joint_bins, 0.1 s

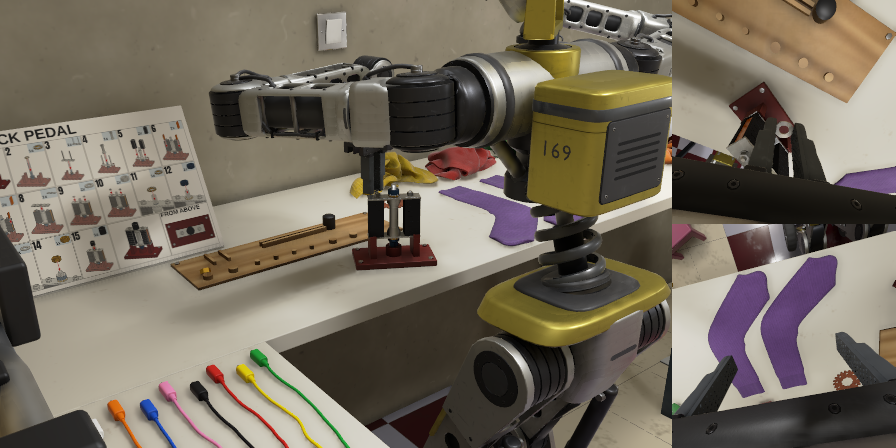R joints 101 78 -79 132 -74 105 -124, 299 -291 1052, 0 0 -100, 0 100 0, 110. L joints 85 27 -86 113 87 -93 -81, 367 56 952, 1 0 -100, 24 -97 0, 18. Torso joints 411. Base. Camera -619 805 1347, 78 -52 -36, -57 -82 -3

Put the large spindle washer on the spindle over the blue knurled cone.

128 128 128 128 128 128 128 255 133 128 134 138 137 123 139 35 128 128 128 128
